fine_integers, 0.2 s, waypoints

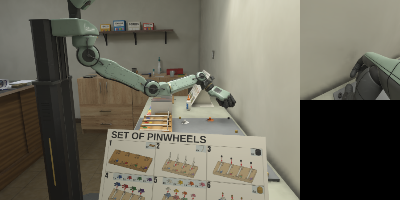R 902 235 99, 39 24 -89, 63 -77 7, 11, tips 23 35 128, 23 78 130, 8 53 90, -14 49 80. Base. Camera 476 -1281 498, -5 97 -22, 100 5 -2
90194,23522,9908,-27817,-10253,-7058,1142,2269,3491,12837,2326,7820,13021,813,5266,8951,-1350,4864,7967,0,0,0

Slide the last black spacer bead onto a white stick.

90203,23531,7691,-27854,-10364,-6909,1194,2271,3485,12838,2330,7894,13016,810,5290,8882,-1348,4864,7977,20,-1,1
